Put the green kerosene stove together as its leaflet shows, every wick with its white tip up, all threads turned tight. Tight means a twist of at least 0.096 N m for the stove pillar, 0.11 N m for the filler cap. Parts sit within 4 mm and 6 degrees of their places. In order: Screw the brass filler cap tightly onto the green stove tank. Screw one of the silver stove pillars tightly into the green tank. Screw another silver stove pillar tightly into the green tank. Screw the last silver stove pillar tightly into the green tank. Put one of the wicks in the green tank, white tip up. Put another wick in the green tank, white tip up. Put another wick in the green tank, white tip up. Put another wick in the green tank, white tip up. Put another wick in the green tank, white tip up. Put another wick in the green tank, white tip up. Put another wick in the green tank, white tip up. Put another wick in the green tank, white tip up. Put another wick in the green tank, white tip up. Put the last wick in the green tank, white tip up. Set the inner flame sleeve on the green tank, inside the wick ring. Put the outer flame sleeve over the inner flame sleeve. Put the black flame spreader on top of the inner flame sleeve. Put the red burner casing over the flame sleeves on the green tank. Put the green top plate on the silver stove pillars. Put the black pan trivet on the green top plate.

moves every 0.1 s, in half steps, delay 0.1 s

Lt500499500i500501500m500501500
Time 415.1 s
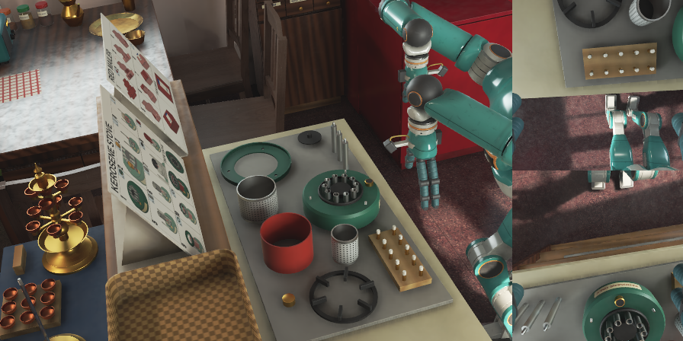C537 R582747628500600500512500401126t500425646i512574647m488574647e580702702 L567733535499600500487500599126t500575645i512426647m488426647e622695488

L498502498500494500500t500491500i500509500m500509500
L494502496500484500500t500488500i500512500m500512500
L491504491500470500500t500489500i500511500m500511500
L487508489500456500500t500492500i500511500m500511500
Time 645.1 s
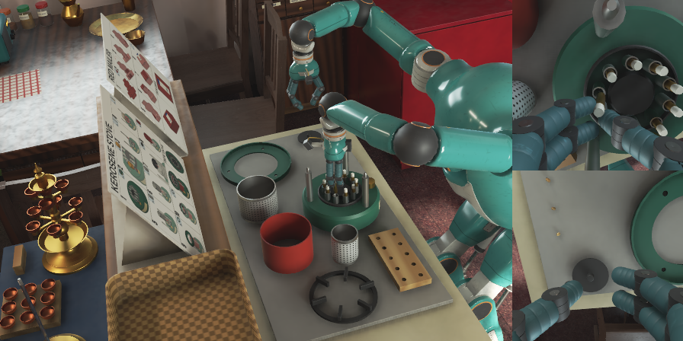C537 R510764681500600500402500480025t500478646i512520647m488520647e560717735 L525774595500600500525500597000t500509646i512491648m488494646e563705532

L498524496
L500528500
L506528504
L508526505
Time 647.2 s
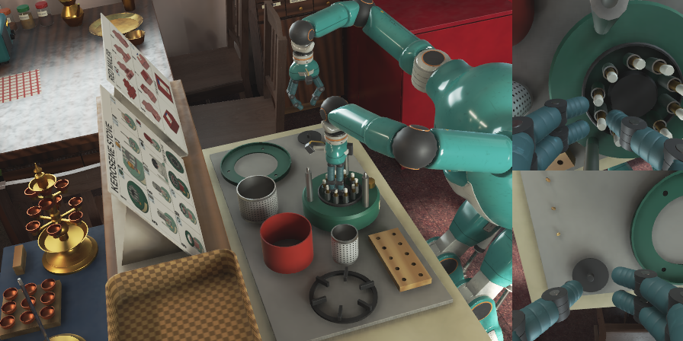C537 R510764681500600500402500480025t500478646i512520647m488520647e560717735 L525777595500600500525500597017t500518645i512483647m488484647e563706531

L500490472t500523500i500477500m500477500
L501496456t500526500i500474500m500473500e517492467
L500502442t500520500i500479499m500479500
L501508436
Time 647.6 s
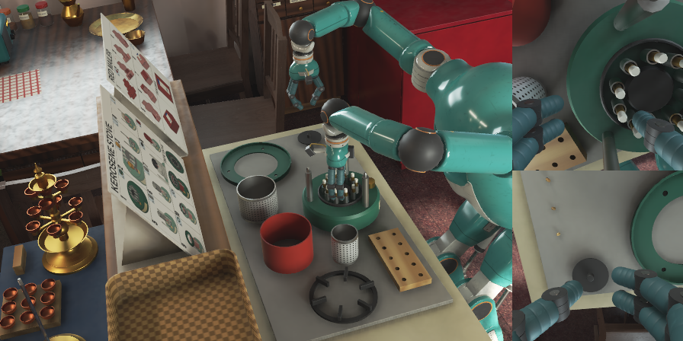C537 R510763681500600500402500480025t500478646i512520647m488520647e560717735 L525775586500600500525500597074t500547646i512455647m488455647e566705524

L501514432
L501516432i500498500
L501516434
L501516436
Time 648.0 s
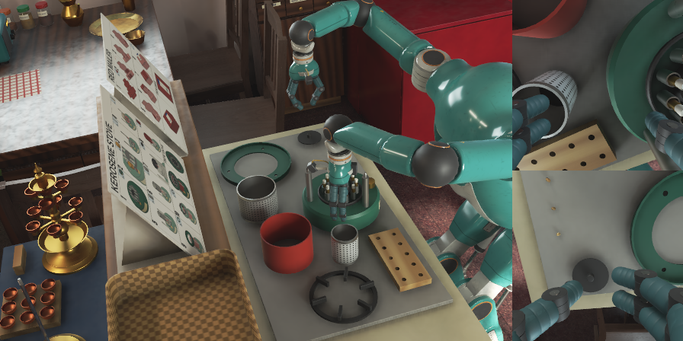C537 R510764681500600500402500480025t500478646i512520647m488520647e560717735 L526779571500600500525500597084t500551645i512450647m488450647e572708513

L500516442e525506464
L500512450e522502472
L501508464
L502506476
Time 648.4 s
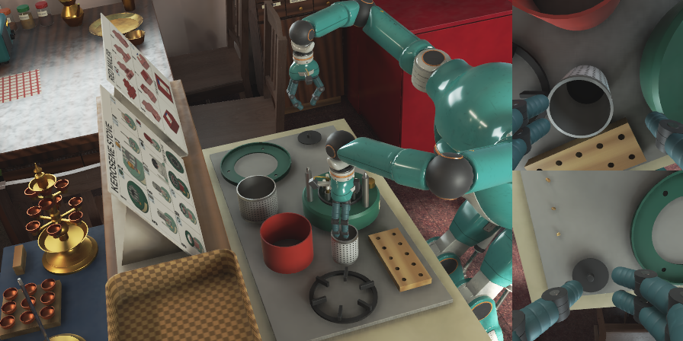C537 R510764681500600500402500480025t500478646i512520647m488520647e560717735 L526781560500600500525500597084t500551645i512450647m488450647e576709506

hold
L500500498500498500500
L500500500
hold
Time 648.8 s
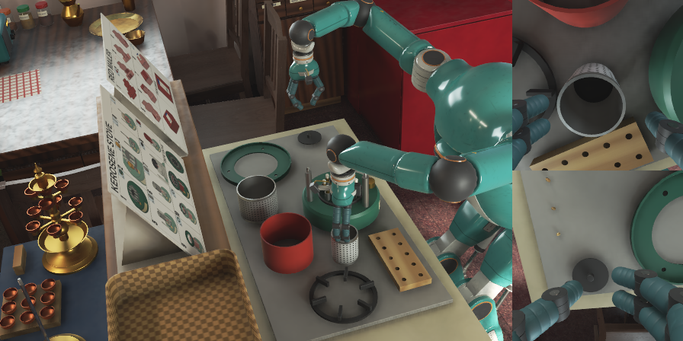C537 R510764681500600500402500480025t500478646i512520647m488520647e560717735 L526782559500600500524500597084t500551645i512450647m488450647e577710506

hold
L498502496
L496506494
L498516494
L500528494
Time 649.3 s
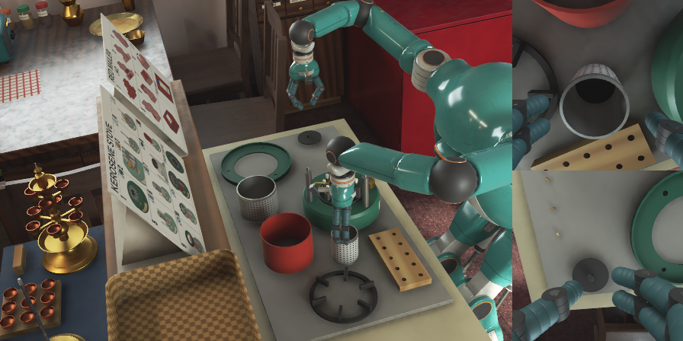C537 R510764681500600500402500480025t500478646i512520647m488520647e560717735 L526784558500600500524500597084t500551645i512450647m488450647e577711505

L500534498
L500532500
L500520500
hold
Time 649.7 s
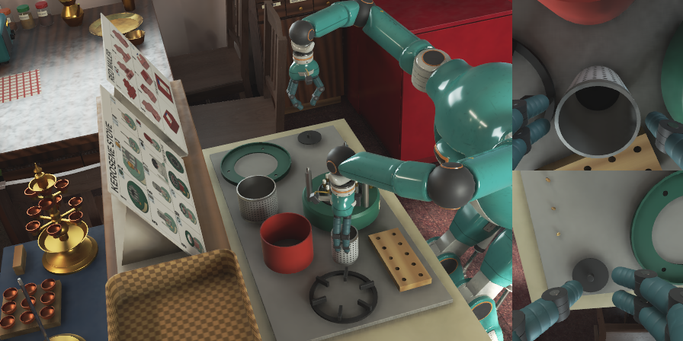C537 R510764681500600500402500480025t500478646i512520647m488520647e560717735 L526790557500600500524500597084t500551645i512450647m488450647e576714505

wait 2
Lt500490500i500508500m500508500
Lt500487500i500512500m500511500
Li500512500m500511500
Li500512500m500512500
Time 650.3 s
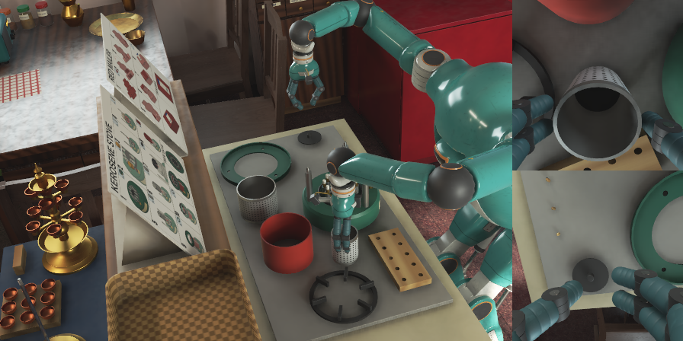C537 R510764681500600500402500480025t500478646i512520647m488520647e560717735 L526790557500600500524500597067t500542646i512458647m488458647e576714505

Lt500508500i500499500m500507500
Lt500495499i500502499m500501499
Lt500487498i500504499m500502499
Lt500481498i500510499m500505499
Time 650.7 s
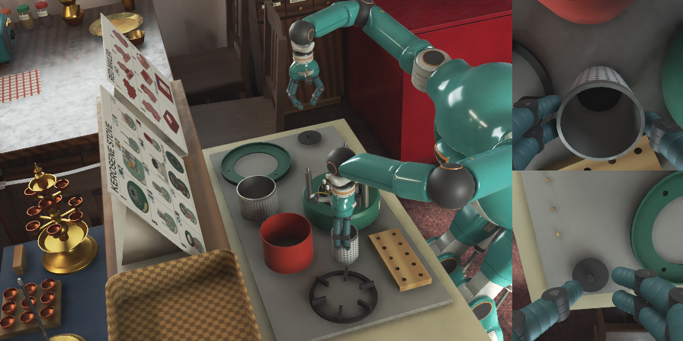C537 R510764681500600500402500480025t500478646i512520647m488520647e560717735 L526790557500600500524500597064t500543645i512461646m488462647e576714505

L500488500t500486498m500508499
L500468500t500486498i500513499m500511499
L500440504
L499412510e509458513
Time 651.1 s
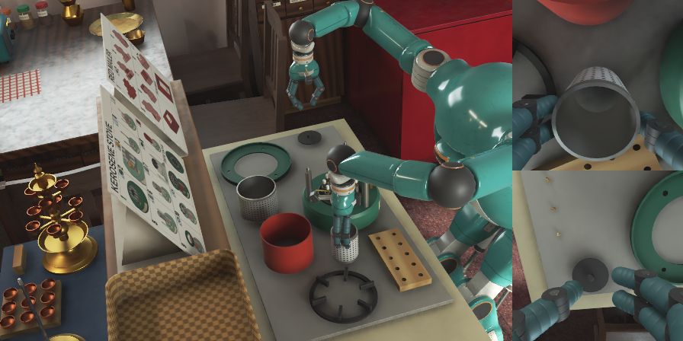C537 R510764681500600500402500480025t500478646i512520647m488520647e560717735 L526785557500600500524500597062t500540645i512460647m488461647e577711505

L500404530e502454524
L502414558e489458539
L504434581e476466554
L505454599e467472568
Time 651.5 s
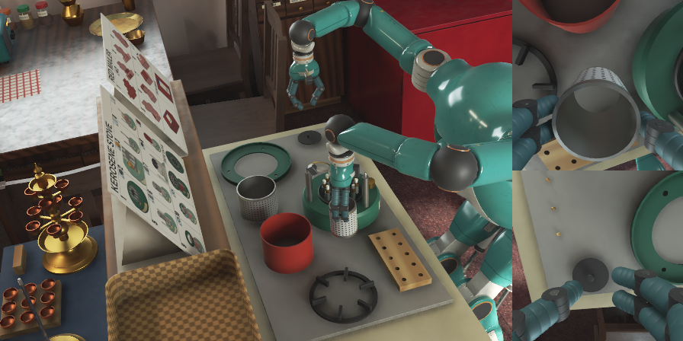C537 R510764681500600500402500480025t500478646i512520647m488520647e560717735 L526764569499600500524500597062t500540645i512460647m488461647e575702513

L506470607e464478575
L506474609e466480582
L504480609e470484584
L504488607e471490586
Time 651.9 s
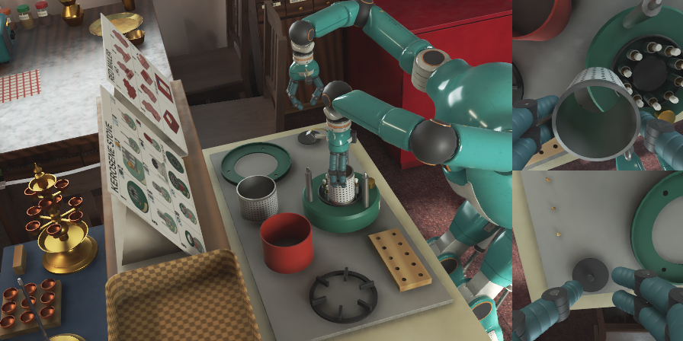C537 R510764681500600500402500480025t500478646i512520647m488520647e560717735 L527759593500600500524500597062t500540645i512460647m488461647e568697531

L503502587e479498569
L502520550
L501524518
L502514504
